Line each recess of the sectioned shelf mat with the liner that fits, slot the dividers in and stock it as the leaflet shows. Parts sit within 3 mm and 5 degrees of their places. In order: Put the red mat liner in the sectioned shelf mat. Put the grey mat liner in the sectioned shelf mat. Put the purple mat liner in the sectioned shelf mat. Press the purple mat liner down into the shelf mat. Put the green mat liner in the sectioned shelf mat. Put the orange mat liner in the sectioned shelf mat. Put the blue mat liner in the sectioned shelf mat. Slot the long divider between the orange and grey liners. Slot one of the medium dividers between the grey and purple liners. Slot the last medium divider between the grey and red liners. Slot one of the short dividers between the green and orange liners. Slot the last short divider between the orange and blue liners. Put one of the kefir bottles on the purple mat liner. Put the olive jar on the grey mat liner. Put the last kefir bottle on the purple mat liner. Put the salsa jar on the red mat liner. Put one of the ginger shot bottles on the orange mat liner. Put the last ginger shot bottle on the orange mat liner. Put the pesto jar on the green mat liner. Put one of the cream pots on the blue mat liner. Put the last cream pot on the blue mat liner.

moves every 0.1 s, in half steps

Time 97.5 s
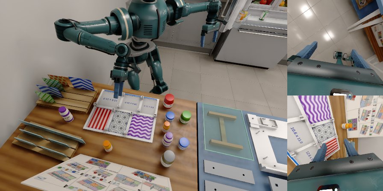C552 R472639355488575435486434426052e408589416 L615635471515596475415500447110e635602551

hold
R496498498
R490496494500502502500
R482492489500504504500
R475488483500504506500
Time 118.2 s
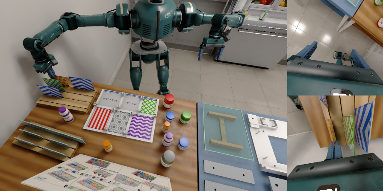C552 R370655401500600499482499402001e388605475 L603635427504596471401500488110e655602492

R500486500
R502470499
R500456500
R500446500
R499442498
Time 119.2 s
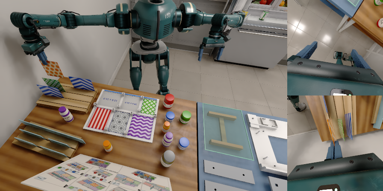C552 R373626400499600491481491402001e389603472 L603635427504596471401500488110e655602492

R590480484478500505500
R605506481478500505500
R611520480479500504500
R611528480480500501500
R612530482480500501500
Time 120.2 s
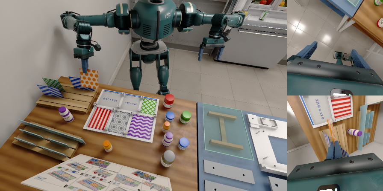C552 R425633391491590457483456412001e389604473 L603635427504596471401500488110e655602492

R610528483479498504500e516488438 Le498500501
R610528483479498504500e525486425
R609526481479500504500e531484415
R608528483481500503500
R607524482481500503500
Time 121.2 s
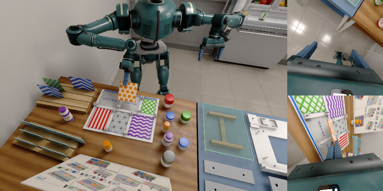C552 R478648382486569429486428432001e413604430 L603635427504596471401500488110e655603491

R511544499496500500500
R500542500
R499534498
R500520500
hold
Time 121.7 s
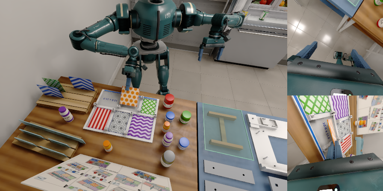C552 R480658382486567427486426434001e415609428 L603635427504596471401500488110e655603491

hold
hold
R505508493503500505500e516494487
R513516487503498510500
R515514486
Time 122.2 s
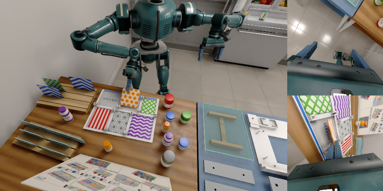C552 R482660381484567428489426433001e417608426 L603635427504596471401500488110e655602491

R512508492
R503504496499500494500
R496504497497500490500
R493504490498500492500
R493502481
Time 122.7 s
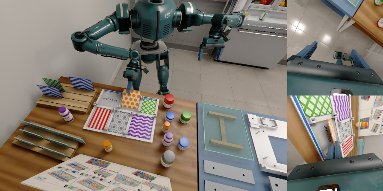C552 R482662379486567427487426434001e417609427 L603635427504596471401500488110e655602491

R494502479
R495502480
hold
R498500496
hold
hold
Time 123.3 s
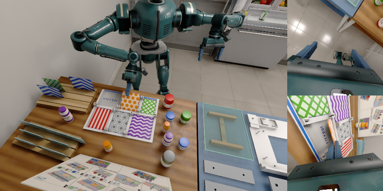C552 R481662375486568428486426434001e416609427 L603635427504596471401500488110e655602491

R500500500500500500540
R500500500500500500540
R500500500500500500540
R500500500500500500540
R500500500500500500540
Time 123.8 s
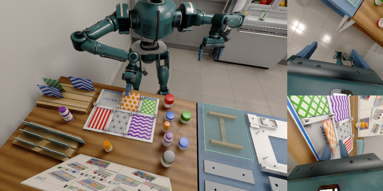C552 R481662375486568428486426434029e416609427 L603635427504596471401500488110e655602491

R500500500500500500540
R500500500500500500540
R500500500500500500540
R500500500500500500540
R500500500500500500540
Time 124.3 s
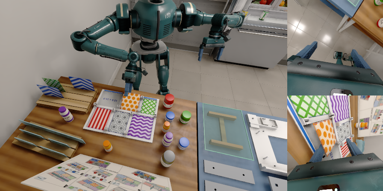C552 R481662375486568428486426434074e416609427 L603635427504596471401500488110e655602491

R500500500500500500536
hold
hold
hold
hold
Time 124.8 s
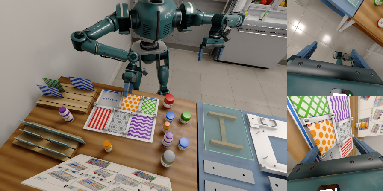C552 R481662375486568428486426434110e416609427 L603635427504596471401500488110e655602491

hold
R499500498
R499500494
R499502498
R502506513
R505508522
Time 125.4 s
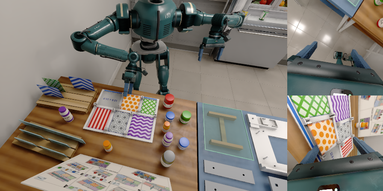C552 R481663376486568428486426434110e416610427 L603635427504596471401500488110e655602491

R505504522
R505500520
R505496518
R502494513
R501496506
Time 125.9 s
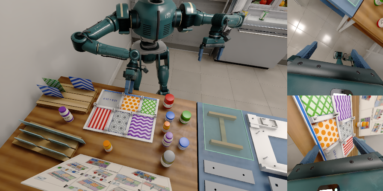C552 R482662380487568428486426434110e416610427 L603635427504596471401500488110e655602491

hold
hold
R500478500503500501460
R498456501504498500460
R482446500509496500460
R463450498515494499460
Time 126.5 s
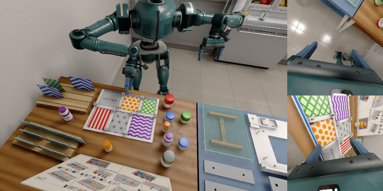C552 R481655381487570430488429431087e414607429 L603635427504596471401500488110e655602491

R433456496522492500460
R410462494527490500460
R396466494529490499461
R393468496529490499500
R392470494529488499500
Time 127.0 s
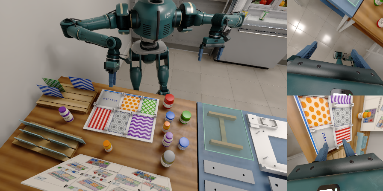C552 R458645380493584447494446416042e398602448 L603635427503596471401500488110e655602491

R392472494529488499500
R390472495529488499500
R391470497530490501500
R391470497528490502500e497486513
R393470496528488502500
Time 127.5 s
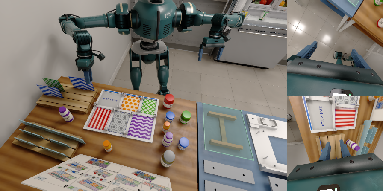C552 R430637378498595470502470405030e393601458 L603635427504596471401500488110e655602491

R393472496527488500500
R395478497529490499500
R402490496528490502500
R415504496526490503500
R441520498519492502500
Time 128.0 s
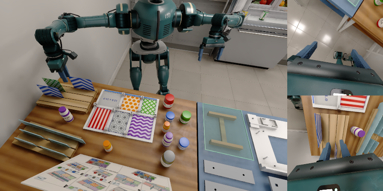C552 R403633378501600494512494401030e396598453 L603635427504596471401500488110e655603491

R467530501513494503500
R487524500
R497510499
hold
hold
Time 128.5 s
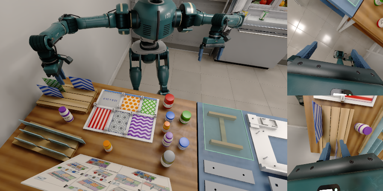C552 R399637378500600500515500401030e397599451 L603635427504596471401500488110e655603491

B501500499
B508501491
B521502477
R500502496502500499500 B537504461
B550505448
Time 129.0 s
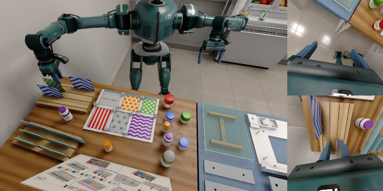C552 R393637378500600499509499400030e395599451 L600635415502596471400500494110e656603476

B558505439
B559505437
B556504440
B548504448
B536503461
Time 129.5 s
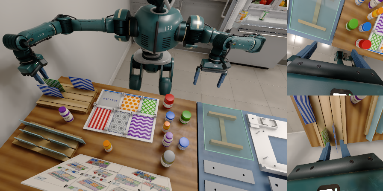C552 R373638378500600500487500401030e391598450 L583636371496596472401500515110e650603418

B520502477
hold
hold
hold
R500500500
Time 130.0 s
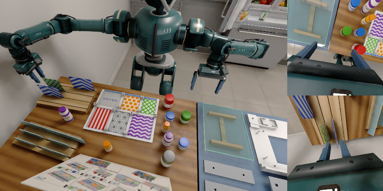C552 R369637380500600500483500401030e390598450 L579635364494596472402500519110e648603409

hold
hold
hold
R500516500
R499534499500502500500
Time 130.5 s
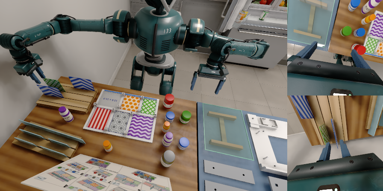C552 R369639380500600500483500401030e390599450 L579635364494596472402500519110e648603409

R499546499
R499548499499502501483
R499548499
R499544499
R500538500
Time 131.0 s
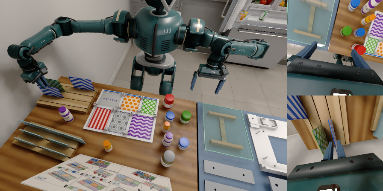C552 R369651379500600500482500402013e389602451 L579635364494596472402500519110e648603408

R500532500
R500518500
R500506500
hold
R500500500500500500487
hold
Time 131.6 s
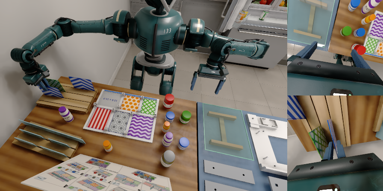C552 R369655379500600499482499402011e389603452 L579635364494596472402500519110e648603408

hold
hold
hold
hold
R500494500
R500484500
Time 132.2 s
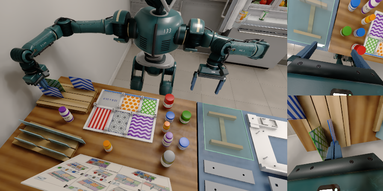C552 R369655379500600500482500402001e389603452 L579635364494596472402500519110e648603408

R500470500
R500456500
R500448500
R500442500501500499500
R500430500504500499500
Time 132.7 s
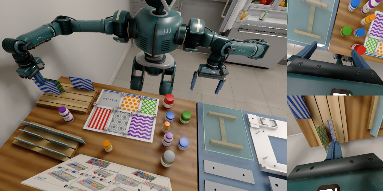C552 R369641379500600500482500402001e389601451 L579635364494596472402500519110e648603408

R504418501510500499500
R523418500514500497500
R545428497520500497500e516462456
R576446492524500496500e520450458
R599464489527500496500e526436463
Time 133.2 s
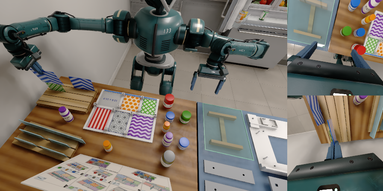C552 R381624378503599516482516403001e393592441 L578635364495596472402500519110e648603408

R612482490528502494500e530434465
R615490490528502494500e534442458
R615496488527502493500e538452453
R615496488525500494500e543456449
R615496488525500494500e547460445
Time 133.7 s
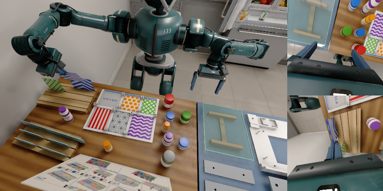C552 R411621376507592540483540410001e402577430 L578635364495596472402500519110e648603408

R615496488525500494500e554464441
R613498486527502493500e561470439
R610504486525502494500e565478438
R603518488525500494500e560494441
R591534489523500494500e550512442
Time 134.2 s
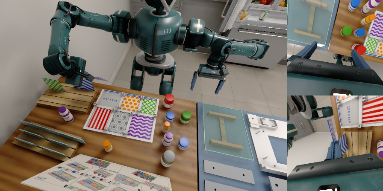C552 R439623372511579560485561422001e418570414 L579635364494596472402500519110e648603408

R568552492520502494500e535526451
R547566496517502494500
R524574499513500496500
R511576500508500497500
R501576501507500499500
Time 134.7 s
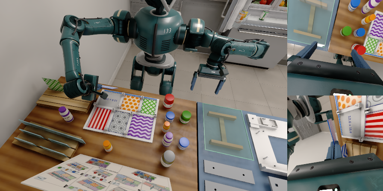C552 R448639372514571569487570430001e423580404 L579635364494596472402500519110e648602408

R501574501506500500500
R500570500504500499500e509538480
R500564500504500499500e509534486
R500552500
R500538500
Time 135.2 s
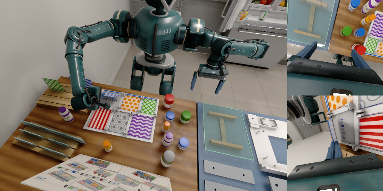C552 R448656372515567572487574434001e425590400 L579635364494596472402500519110e648603408

R500520500
hold
hold
hold
R508508500500500506500
R514516500501500510500
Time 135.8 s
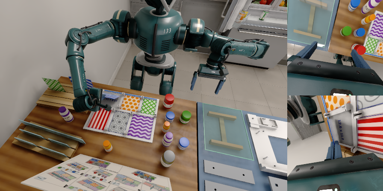C552 R449660372513568572485573434001e425591399 L578635364495596472402500519110e648603408

R517514500
R513506501501500501500
R506504503500500494500
R499506504499500490500
R499504513
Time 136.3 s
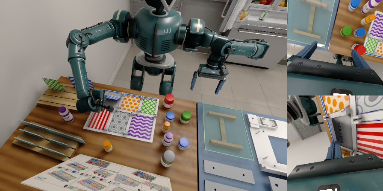C552 R451662372514568572487574434001e426593398 L578635364494596472402500519110e648603408

R500502523
R503500523
R501502518
R501500510
R500500503
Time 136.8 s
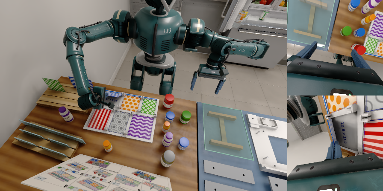C552 R451662377514568572487574434001e423591401 L579635364494596472402500519110e648603408

hold
hold
R500500500500500500540
R500500500500500500540
R500500500500500500540
R500500500500500500540
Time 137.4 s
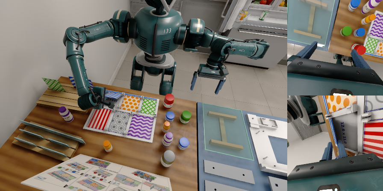C552 R451662377514568572487574434023e423591401 L579635364494596472402500519110e648603408

R500500500500500500540
R500500500500500500540
R500500500500500500540
R500500500500500500540
R500500500500500500540
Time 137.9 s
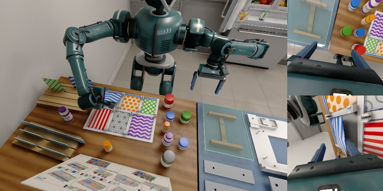C552 R451662377514568572487574434068e423591401 L579635364494596472402500519110e648603408

R500500500500500500540
R500500500500500500533
hold
hold
hold
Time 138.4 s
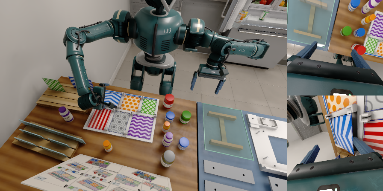C552 R451662377514568572487574434109e423591401 L579635364494596472402500519110e648603408

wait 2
R500500503
R501500507
R500502503
R497502492
R497504483
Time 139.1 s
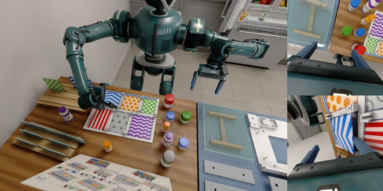C552 R451663377514568572487574433110e422591401 L579635364494596472402500519110e648603408

R497502480
R497498480
R497494483
R497496489
R499498493
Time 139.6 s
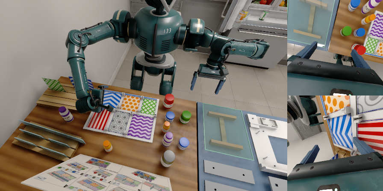C552 R450662372514568572487574434110e425593399 L579635364494596472402500519110e648603408

hold
hold
hold
R500486500
R500470500500500500460
R500454500500500500460
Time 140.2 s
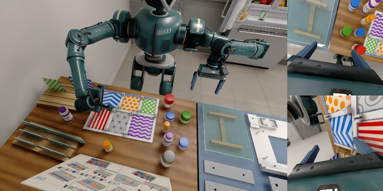C552 R450659372514568572487574434108e425592399 L579635364494596472402500519110e648603408

R500450500500500500460
R500456500500500500460
R500468500500500500460
R499482501500500500460
R500494500500500500460
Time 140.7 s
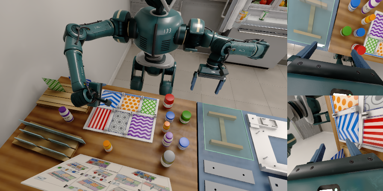C552 R450649372514568572487573433063e424587401 L579635364494596472402500519110e648603408

R500500500500500500467
hold
hold
B499499503
B498496511
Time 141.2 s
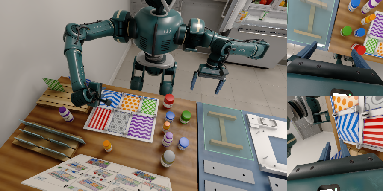C552 R450649372514568572487573433030e424587401 L579635364494596472402500519110e648603409

B497492523
B496488536
B495484548
B494480558
B494477566
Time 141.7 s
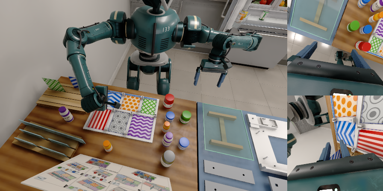C552 R458649366504568573497573432030e428587391 L586635376498596471400500505110e648603430

B493475572
B493474577
B492473579
B492472580
B492473578
